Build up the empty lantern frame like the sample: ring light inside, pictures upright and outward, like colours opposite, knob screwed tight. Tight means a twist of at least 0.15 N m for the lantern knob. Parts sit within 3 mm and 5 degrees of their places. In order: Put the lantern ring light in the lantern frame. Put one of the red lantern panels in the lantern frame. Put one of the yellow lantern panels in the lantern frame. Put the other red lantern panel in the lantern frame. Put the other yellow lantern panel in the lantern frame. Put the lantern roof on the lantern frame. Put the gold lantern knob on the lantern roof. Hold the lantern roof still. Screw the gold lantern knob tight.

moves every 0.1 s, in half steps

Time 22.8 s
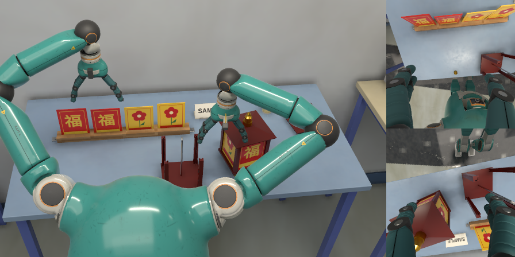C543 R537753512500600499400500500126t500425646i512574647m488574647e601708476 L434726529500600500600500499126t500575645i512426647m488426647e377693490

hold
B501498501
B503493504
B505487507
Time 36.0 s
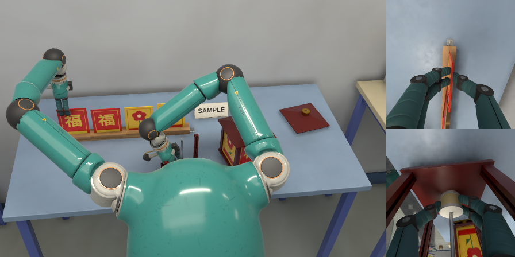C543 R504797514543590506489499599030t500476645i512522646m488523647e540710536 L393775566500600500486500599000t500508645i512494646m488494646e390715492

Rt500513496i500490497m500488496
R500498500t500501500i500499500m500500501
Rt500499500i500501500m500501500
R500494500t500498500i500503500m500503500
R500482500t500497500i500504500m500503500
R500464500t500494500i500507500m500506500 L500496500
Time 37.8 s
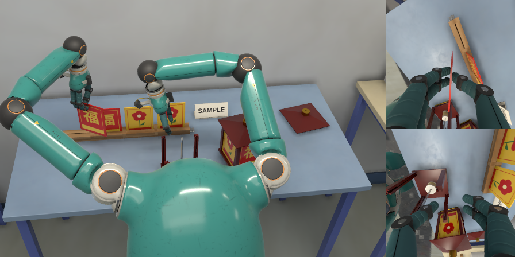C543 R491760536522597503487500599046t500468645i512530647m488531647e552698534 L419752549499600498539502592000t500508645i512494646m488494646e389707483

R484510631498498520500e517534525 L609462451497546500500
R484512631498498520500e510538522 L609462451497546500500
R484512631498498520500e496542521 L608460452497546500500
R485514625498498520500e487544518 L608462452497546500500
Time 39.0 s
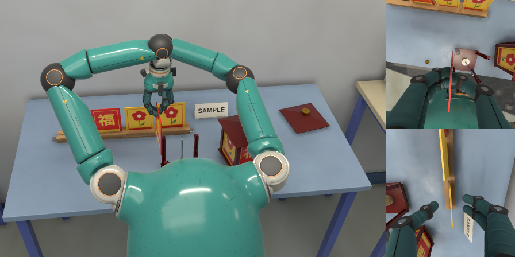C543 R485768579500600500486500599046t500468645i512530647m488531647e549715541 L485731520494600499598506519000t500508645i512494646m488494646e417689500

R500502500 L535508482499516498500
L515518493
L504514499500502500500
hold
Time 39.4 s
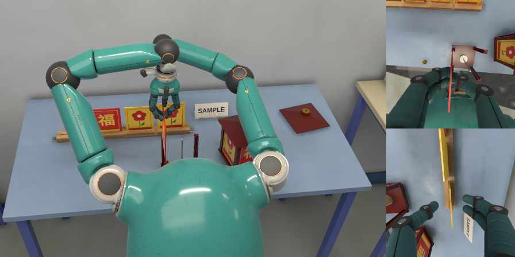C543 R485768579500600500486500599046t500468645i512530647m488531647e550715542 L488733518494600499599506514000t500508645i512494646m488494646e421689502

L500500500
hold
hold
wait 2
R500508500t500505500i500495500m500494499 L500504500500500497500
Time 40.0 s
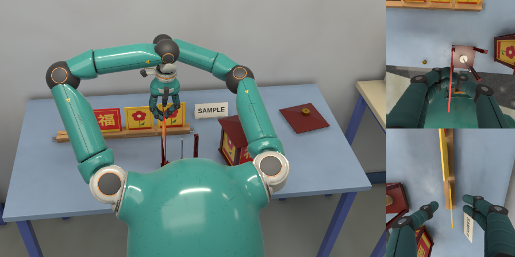C543 R485768579500600500486500599046t500468645i512530647m488531647e550715542 L488733518495600499599505514000t500508645i512494646m488494646e421689502

R500518500 L500510500
R500530500i500495500m500494500 L498516501500502497500
R500536500t500504500i500495500m500495500 L498520501
R500534500t500504500i500495500m500495500 L500526500
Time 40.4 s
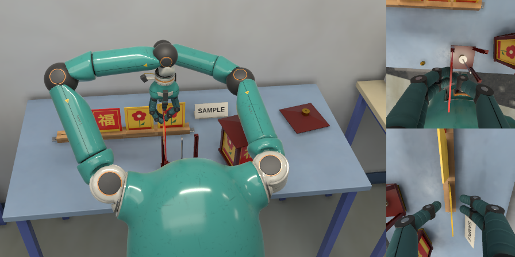C543 R485775579500600500486500599033t500474645i512524647m488524647e551718543 L488737518497600499599504513000t500508645i512494646m488494646e419690503

R500524500t500504500i500495500m500495500 L500536500
R500512500t500504500i500495500m500495500 L500558500e495514509
Rt500504500i500495500m500495500 L500578500e493522513
Rt500504500i500495500m500495500 L499592498e494530521
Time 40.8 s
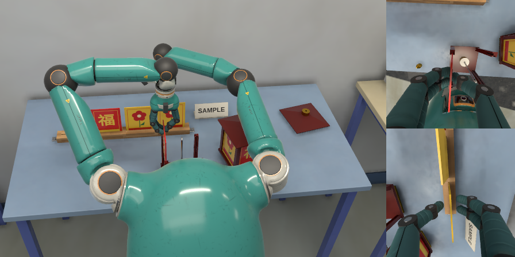C543 R485777579500600500486500599023t500479645i512519647m488518647e551719543 L488751518496600499599504513000t500508645i512494646m488494646e418694505

Rt500504500i500495500m500495500 L499598498e496534524
Rt500504500i500495500m500495500 L500586500e499528521
Rt500504500i500495500m500495500 L500566500
Rt500504500i500495500m500495500 L500542500
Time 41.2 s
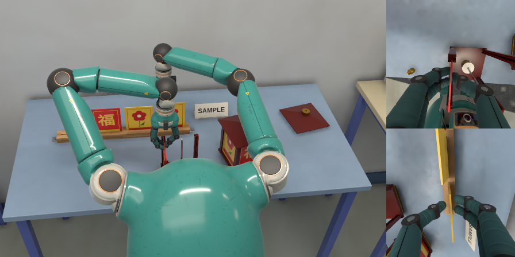C543 R485777579500600500486500599012t500484645i512513647m488513647e551719543 L488768519496600499599504513000t500508645i512494646m488494646e417700510

Rt500504500i500495500m500495500 L500526500
Rt500504500i500495500m500495500 L500510500
Rt500504500i500495500m500495500 L500502500
Rt500504500i500495500m500495500
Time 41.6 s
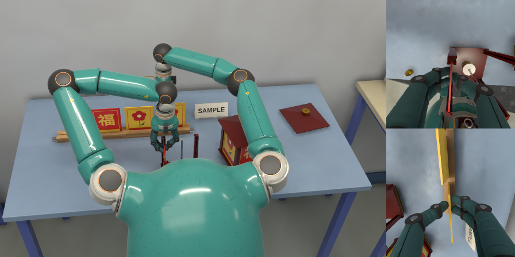C543 R485777579500600500486500599002t500488645i512507647m488507647e551719543 L488770519496600500599504513000t500508645i512494646m488494646e417701511

Rt500504500i500496500m500496500
Rt500503499i500497499m500497499
Rt500513494i500490495m500490495
Rt500522487i500483490m500483490
Rt500524485i500481489m500481489
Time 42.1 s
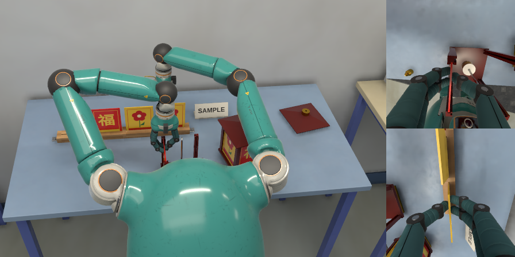C543 R485777579500600500486500599000t500490645i512505646m488505646e551719543 L488770519496600500599504513000t500508645i512494646m488494646e417701511

Rt500524486i500481490m500481490
hold
Lt500482490i500515493m500514493
Lt500494497i500505498m500505498
L500498500t500501500i500499500m500499500
Lt500502500i500498500m500498500
L500496500t500503500i500497500m500497500
L500486500t500504500i500496500m500496500
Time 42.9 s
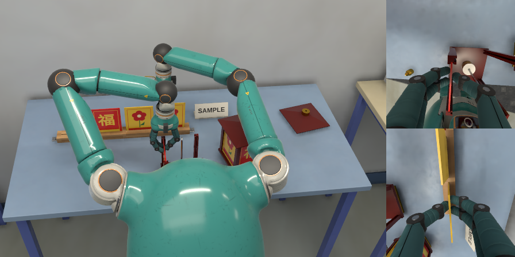C543 R485777579500600500486500599000t500491644i512505646m488505646e551719543 L488769519496600499599504513003t500511645i512491646m488491646e417701511

R500496500 L500474500t500511500i500489500m500489500
R500486500 L493460503t500509500
R500472500 L481452508i500492500
R502458496500496500500 L454460519
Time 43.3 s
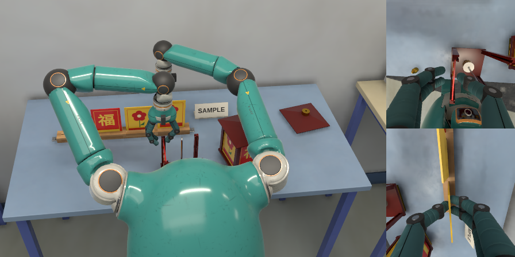C543 R485773579500600500485500599000t500491644i512505646m488505646e551718543 L485760520497600500599503513022t500521645i512481646m488481646e415699508

R505452493500488500500 L428478532500500497500m500498500e437512461
R514460489500472500500 L409498543e429526457
R521468478500452500500e532476498 L401512549502500499500e429536457
R525468467502436499500 L401518552502500499500e438538458
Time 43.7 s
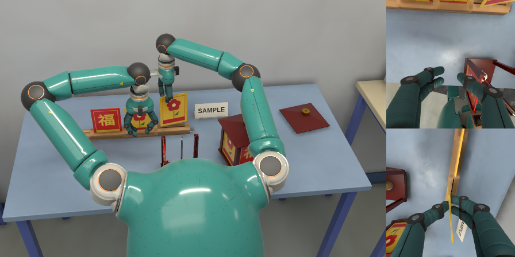C543 R488764575500600500460500592000t500491644i512505646m488505646e555713542 L466760529499600500599501513024t500521645i512480647m488480646e401705499

R521462460502426499500 L402514551e446532459
R519462457500420500500 L410514547500500500500e458526464
R519464457498418501500 L422512540502500499500
R520470455500420500500 L446510528
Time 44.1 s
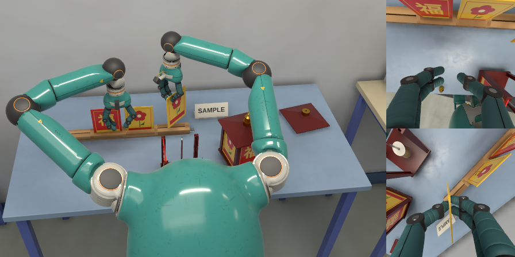C543 R493757566499600500415499553000t500491644i512505646m488505646e563709542 L447763538500600500599500513024t500521645i512480647m488480646e391711491

R519468457501420502500 L468506518
R519466457500420500500e527490496 L485504507
R519466457498420501500e525490496
R518466455498418501500e525492496
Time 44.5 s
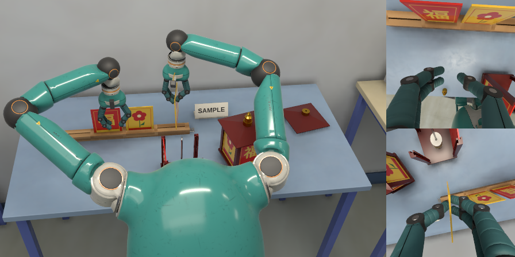C543 R497749556497600500400497496000t500491644i512505646m488505646e569708541 L444764539500600500599500513024t500521645i512480647m488480646e390712489

R519468457498418501500
R519468457500420500500
R517468458500420500500e517486492
R517466458498420501500e516476487
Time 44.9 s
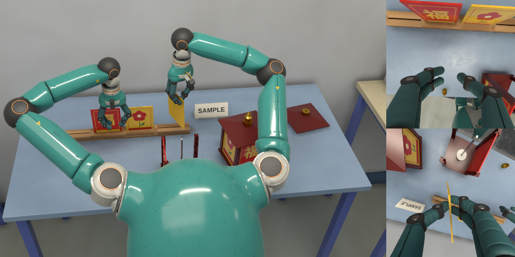C543 R501742547497600498420496440000t500491644i512505646m488505646e573706540 L444764539500600500599500513024t500521645i512480647m488480646e390712489

R519466457497420500500e514480489
R518466455497418500500e512476486
R519466457498418501500e510478487
R519470457500420500500e512478486
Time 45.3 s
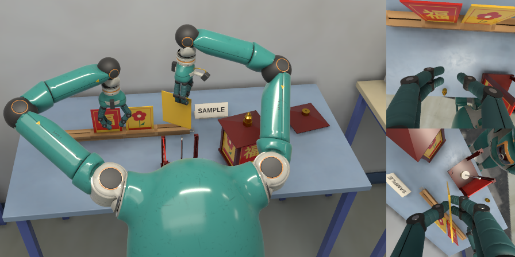C543 R505735538498600495468495405000t500491644i512505646m488505646e577701537 L444764539500600500599500513024t500521645i512480647m488480646e390712490

R519478457500424500500e511484488
R517484461497436500500e508492494
R513490469497450500500
R509504482500470500500
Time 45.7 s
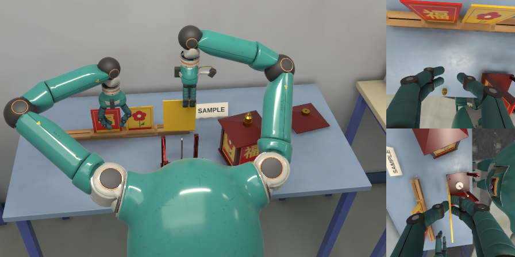C543 R508732530500600494511494401000t500491644i512505646m488505646e578699536 L444764539500600500599500513024t500521645i512480647m488480646e390712490

R504516492500486500500
R500512497
hold
R500500500
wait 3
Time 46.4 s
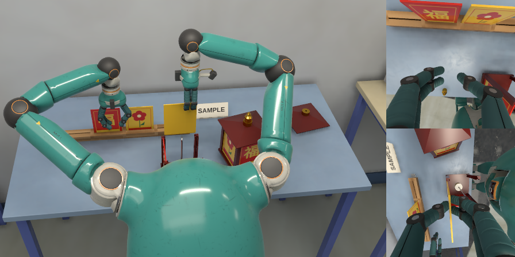C543 R509734529501600494514494401000t500491644i512505646m488505646e579701537 L444764539500600500599500513024t500521645i512480647m488480646e390712490

hold
R500506500497500500500 L498500507500510500500
R500510500494500499500 L497500515500522500500
R501516502496502501500 L494500528500540500500
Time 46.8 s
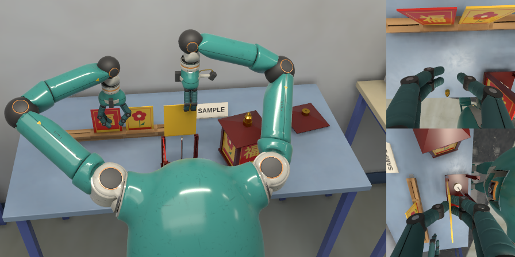C543 R509736529501600492514492401000t500491644i512505646m488505646e579702537 L444764541500600500600500502024t500521645i512480647m488480646e390712490

R501518502 L491498540500558500500
R500522500 L489498550500572500500
R500530500 L487498557500580500500e517504527
R500552500 L485500558500584500500
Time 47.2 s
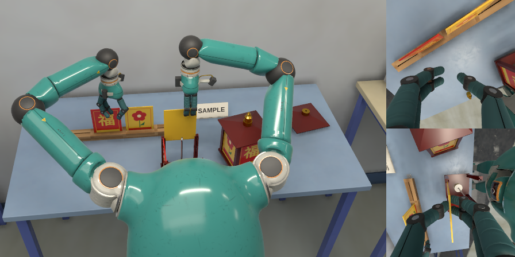C543 R509742529500600492513492401000t500491644i512505646m488505646e580704539 L441763552500600500587500450024t500521645i512480647m488480646e393714496

R500576500e513528513 L487498557501586502500
R500594500e514540517 L487500557501586502500
R500600500e511542517 L487500557501584502500
R500592500 L489502553500576500500
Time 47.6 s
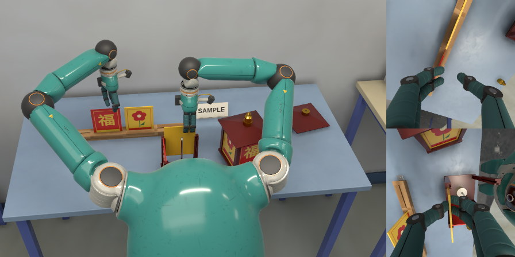C543 R509762529501600491513491401000t500491644i512505646m488505646e582712542 L438763565500600500541500409024t500521645i512480647m488480646e397716503

R500574500t500523487m500480489 L490502544500566500500
R500550500 L493512529501544502500
R500528500 L497520515501524502500
R500510500 L499514506
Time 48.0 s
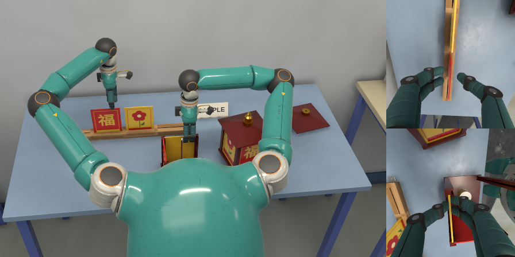C543 R509771529500600491514491401000t500491644i512505646m488505646e583718544 L437766570499600499514500401024t500521645i512480647m488480646e400719507

R500502500
hold
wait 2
R500500500t500512494i500490495m500490495 L500508500t500496500i500505500m500504500
R500498500t500501500i500499500m500499500 L500520500
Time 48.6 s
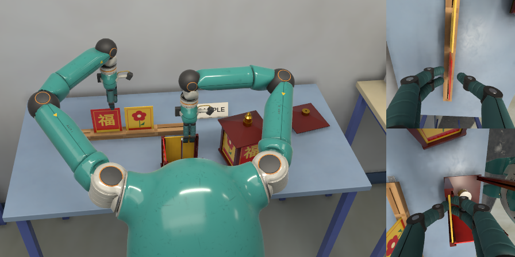C543 R509771529500600491514492401000t500491644i512505646m488505646e583718544 L437767570499600500514500401023t500520645i512481647m488480646e400719507

R500496500t500499500i500501500m500501500 L499532498i500505500m500504500
R500494500t500498500i500503500m500503500 L499536498t500496500i500505500m500504500
R500482500t500497499i500504499m500503499 L499532498t500496500i500505500m500504500
R501468502t500492500i500511500m500511500 L500524500i500505500m500504500
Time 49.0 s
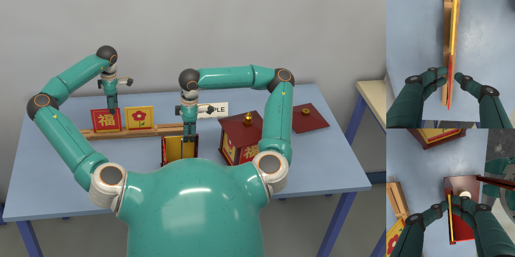C543 R509770529500600491514491401003t500488645i512508646m488508646e583718544 L437774570499600500514500401012t500515645i512487647m488485646e399722507

R504454515t500483500i500518500m500518500 L500512500t500496500i500505500m500504500
R512448534t500479501i500522501m500522501e510478490 Lt500496500i500505500m500504500
R526464567503500500500t500486500m500516500e524490491 Li500505500m500505500
R535488598t500493500e530508496 Lt500496500i500505500m500505500
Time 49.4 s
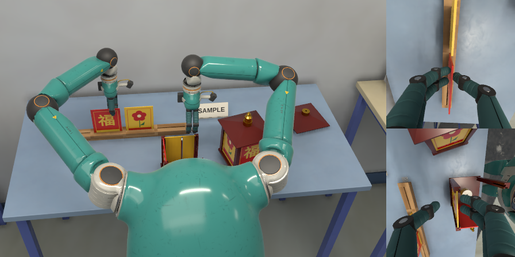C543 R512760537500600492514493401042t500469645i512528647m488528647e586714542 L437775570499600500514500401003t500511645i512492647m488490646e398723507

R542508615504500499500e528520500 Lt500501500i500501499m500505500
R545514620506500498500m500502500e520520502 Lt500499500i500502499m500501500
R545516620507500499500e515520503 Lt500490496i500509496m500506497
R544514619e508518504 L500498500t500480490i500515493m500512493
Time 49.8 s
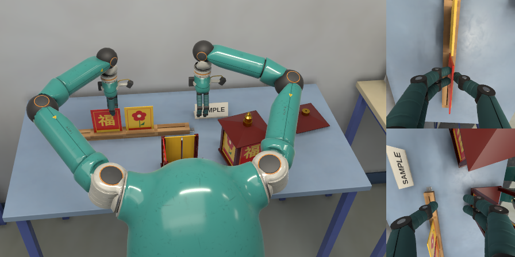C543 R521762562500600495514495401048t500467645i512532647m488532647e591718543 L437775570499600500514500401000t500511645i512494647m488493646e398723507

R542516613506500501500e499516506 L500486500t500475485i500520489m500518490
R536514602507500499500 L500470500
R526510574 L501456494i500520490
R515506544504500499500 L503448487500496500500e504472492
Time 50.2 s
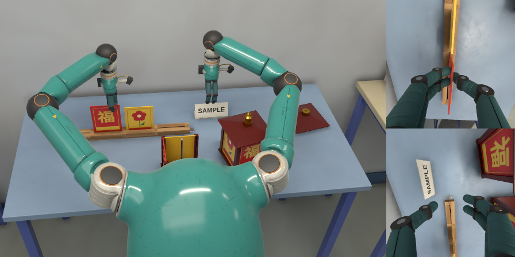C543 R528765584500600498514498401048t500467645i512532647m488532647e589722544 L437770570500600500514500401000t500508644i512495646m488494646e399721507

R506502521 L510448477500486500500t500477487
L526454466500476500500
L553450467500464500500
L580442472502456499500
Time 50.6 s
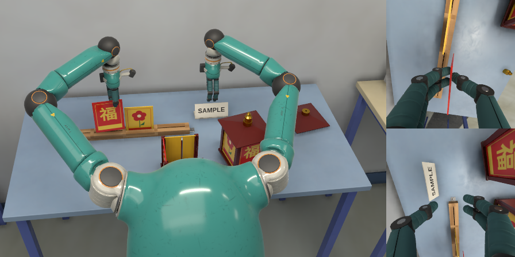C543 R529765586500600499514499401048t500467645i512532647m488532647e589722544 L443759564500600500531500405000t500508644i512495646m488494646e400715505

L597436473501450502500
L601436472501446502500e556452522
L603436471501446502500e563448518
L603436471500446500500e571448518
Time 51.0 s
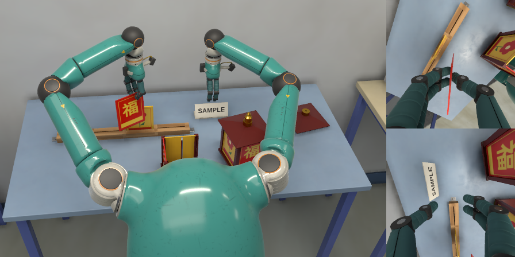C543 R529765586500600500514500401048t500467645i512532647m488532647e589722544 L464745558498600502564502423000t500508644i512495646m488494646e411705509

L604436473500444500500
L604436473501444502500
L605446467501444502500
L607456460501442502500
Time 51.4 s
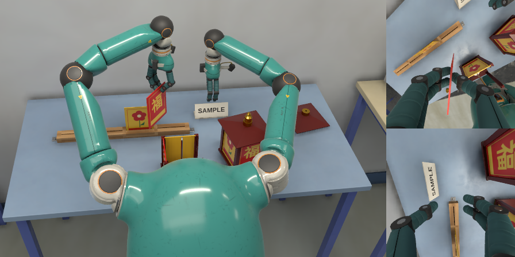C543 R529765586500600500514500401048t500467645i512532647m488532647e589722544 L486732552497600501589504456000t500508644i512495646m488494646e429695512

L606476450501440502500e583456492
L605492439500440500500e576460485
L589498426500446500500
L570500415500456500500
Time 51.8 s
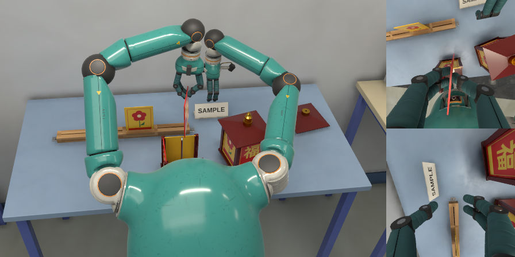C543 R529765586500600500514500401048t500467645i512532647m488532647e589722544 L508729539495600500600505496000t500508644i512495646m488494646e445686510

L549504417500470500500e521484488
L530508429500480500500e509498498
L516518456e502512512
L508524481499496498500e498520520
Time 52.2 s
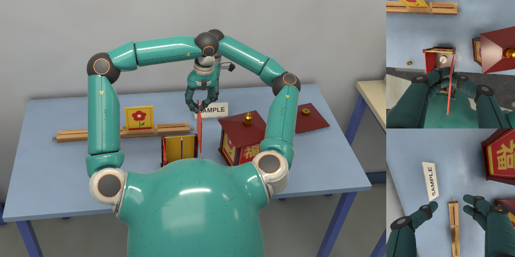C543 R529765586500600500514500401048t500467645i512532647m488532647e589722544 L516731525494600500599506513000t500508644i512495646m488494646e448685509

L503516495e497516515
hold
hold
hold
hold
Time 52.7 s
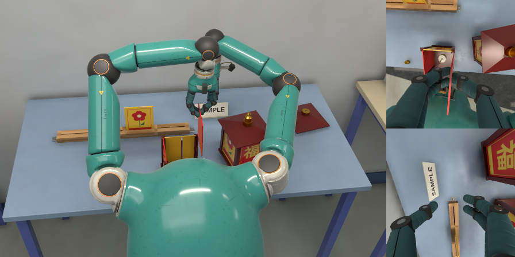C543 R529765586500600500514500401048t500467645i512532647m488532647e589722544 L517733524495600499599505513000t500508644i512495646m488494646e448687511

hold
hold
L500506500500498503500
L500510500499496506500
L500514500
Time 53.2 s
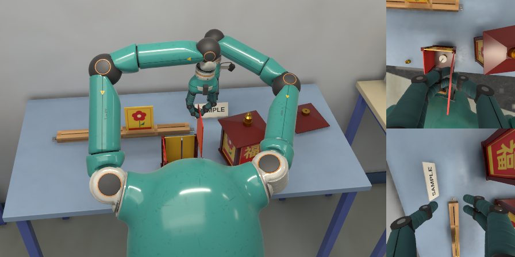C543 R529765586500600500514500401048t500467645i512532647m488532647e589722544 L517734524493600499599507515000t500508644i512495646m488494646e449687511

L500518500
L498524501
L498532501
L500552500
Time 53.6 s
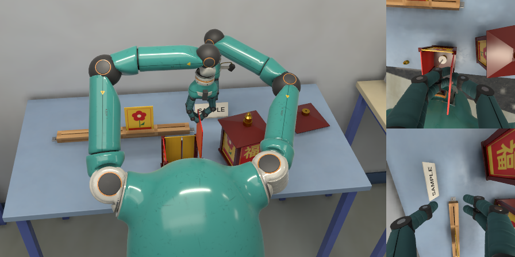C543 R529765586500600500514500401048t500467645i512532647m488532647e589722544 L517740524493600499599508515000t500508644i512495646m488494646e448689512

L500576500
L500594500
L500600500e499532524
L500590500
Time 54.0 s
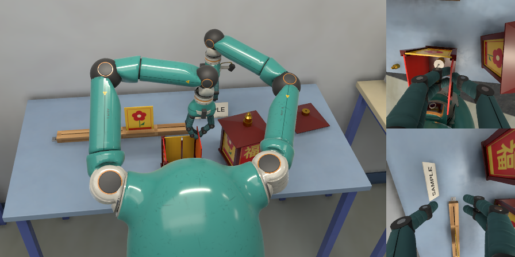C543 R529765586500600500514500401048t500467645i512532647m488532647e589722544 L517760524492600499599508515000t500508644i512495646m488494646e448696518

L500574500
L500550500
L500528500
hold
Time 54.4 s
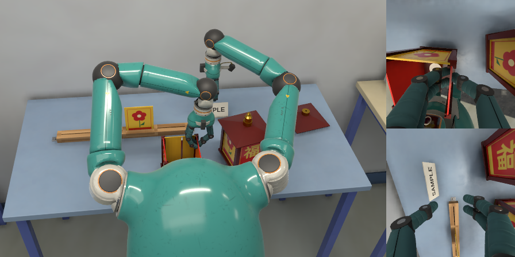C543 R529765586500600500514500401048t500467645i512532647m488532647e589722544 L517770524492600499599508515000t500508644i512495646m488494646e448700521

hold
L500500500t500478487i500521489
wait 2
R500492500t500501500i500499500m500499500 Lt500488494i500511495m500509496
R500480500t500507499i500494499m500494499 L500498500t500499500i500501500m500501500
R500466500t500503500i500496500m500497500 Lt500501500i500499500m500499500
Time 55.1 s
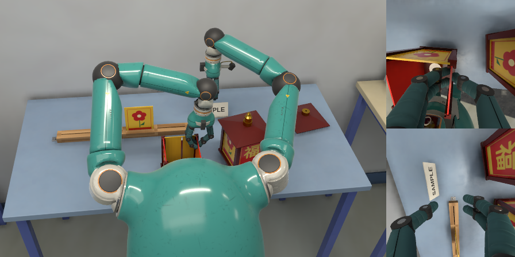C543 R529763586500600500514500401045t500468645i512531647m488531646e588721544 L517770524492600499599508515000t500509645i512494647m488493646e448700521

R500456500t500506499i500494499m500495499 L500496500t500502500i500497500m500497500
R500462500t500514496i500488497m500488497 L500486500t500503499i500496499m500496499
R500474500t500500501i500501500m500500501 L500474500t500508500i500489500m500491500
R500488500m500503501 L505456503t500517501i500482500m500483501
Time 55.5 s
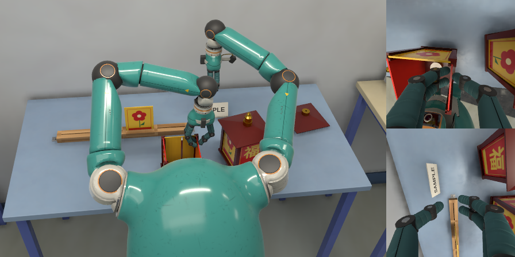C543 R529756586500600500514500401026t500479643i512522645m488522645e587718543 L517767524492600499599508515007t500513644i512489646m488489646e448699520

L509440508500500497500i500483500m500483501
L504424505501500494500e495470478
L496412498501500494500t500505500e486464473
L493410495502500493500t500502500e484468474
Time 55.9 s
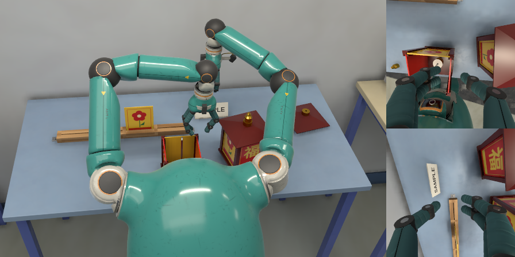C543 R529755586500600500514500401039t500472646i512528646m488528646e586718543 L517751525496600499599504515038t500528646i512473646m488473647e446693516

L493420495502500493500e485474478
L495442497499500496500e492482483
L499464498500500497500
L500484500
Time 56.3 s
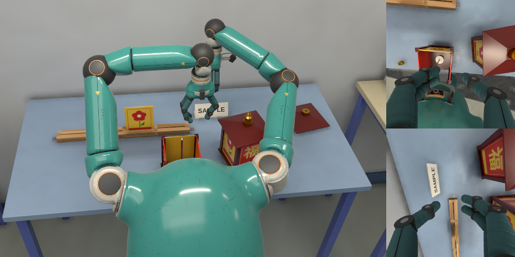C543 R529755586500600500514500401039t500472646i512528646m488528646e586718543 L517738524500600500599500515040t500529646i512472646m488472647e444689512

L500496500500500500500
hold
hold
L500500500
B499497500
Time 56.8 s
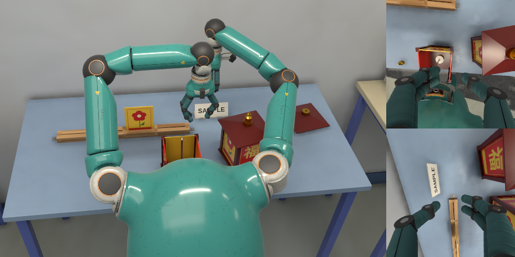C543 R529755586500600500514500401039t500472646i512528646m488528646e586718543 L516737524500600500599500515040t500529646i512472646m488472647e444689512

B497492500
B495486500
B493480500
B491475501
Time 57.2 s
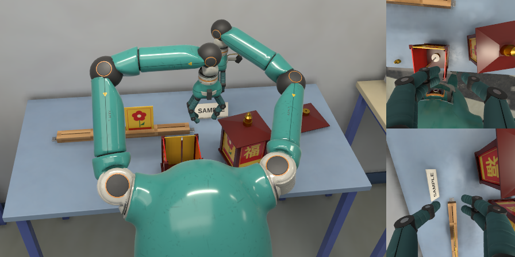C543 R536755585500600500514500401039t500472646i512528646m488528646e592718542 L523737523500600500599500515040t500529646i512472646m488472647e450689511

B489471501
B488468501
B488465500
B488464501
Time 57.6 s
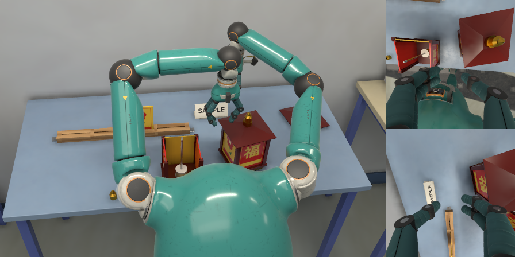C543 R550755582500600500514500401039t500472646i512528646m488528646e606718539 L538737519500600500599500515040t500529646i512472646m488472647e464689508

B487464501
B487465501
B488467500
B489469500
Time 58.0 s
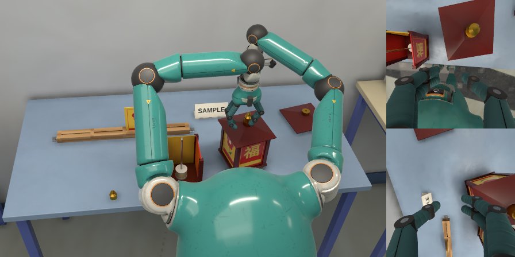C543 R566755579500600500514500401039t500472646i512528646m488528646e621718536 L554737516500600500599500516040t500529646i512472646m488472647e479689504

B490473501
B492477501
B494483500
B496488500
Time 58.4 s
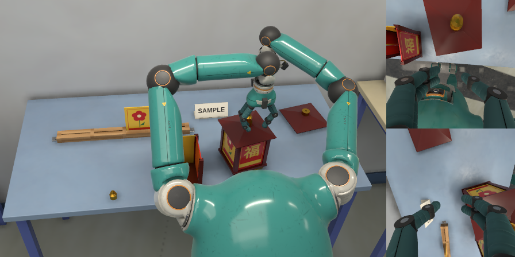C543 R575755577500600500514500401039t500472646i512528646m488528646e632718534 L563737514500600500599500516040t500529646i512472646m488472647e490689502

B498494500
hold
hold
hold
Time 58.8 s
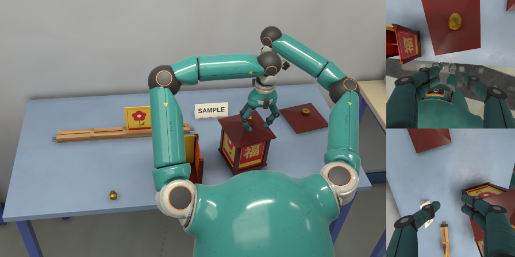C543 R576755577500600500514500401039t500472646i512528646m488528646e633718534 L563737514500600500599500516040t500529646i512472646m488472647e491689502

hold
hold
hold
hold
R505504503500508500500t500495500i500504500m500504500 L489502506500496500500t500495500i500505500m500505500
